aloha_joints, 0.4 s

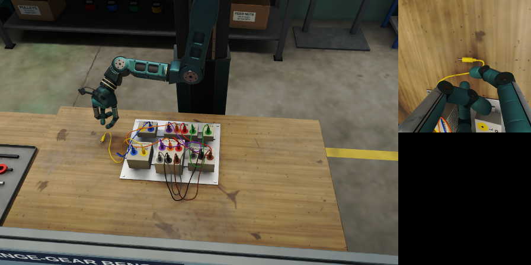R joints 98 2 94 55 -63 118, 151 -405 922, 31 -21 -93, -64 68 -37, 27, tips 0 30 106, 16 9 153, -16 9 153. Torso joints 825. Base. Camera 988 -69 1866, -63 3 -77, 5 100 0
[1.718, 0.035, 1.632, 0.952, -1.106, 2.059, 0.19, 0.000, 0.030, 0.106, 0.016, 0.009, 0.153, -0.016, 0.009, 0.153, 0.825, 0.000, 0.000, 0.000]

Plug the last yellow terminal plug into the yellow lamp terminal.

[1.876, -0.077, 1.438, 1.488, -1.024, 1.434, 0.18, 0.000, 0.029, 0.106, 0.015, 0.009, 0.153, -0.015, 0.009, 0.153, 0.825, 0.000, 0.000, 0.000]
